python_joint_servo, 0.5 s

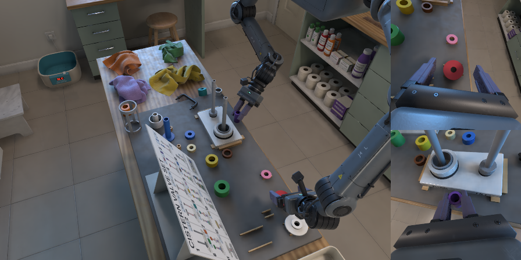R joints 12 24 -100 96 58 -43 -151, 280 2 826, 68 25 -68, 34 -94 0, 26. L joints 69 63 -137 72 -14 53 -167, 307 419 855, -13 -72 -68, -98 18 0, 87. Torso joints 650. Base. Camera 741 789 1697, -22 -65 -73, -94 35 -2
right.servo_j([0.210, 0.418, -1.747, 1.675, 1.007, -0.752, -2.635])
right.gripper.move(0.026)
left.servo_j([1.197, 1.101, -2.396, 1.258, -0.237, 0.927, -2.908])
left.gripper.move(0.087)
torso.move(0.650)
base.move(0.000, 0.000, 0.000)

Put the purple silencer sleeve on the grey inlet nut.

right.servo_j([0.222, 0.447, -1.751, 1.763, 1.044, -0.785, -2.700])
right.gripper.move(0.018)
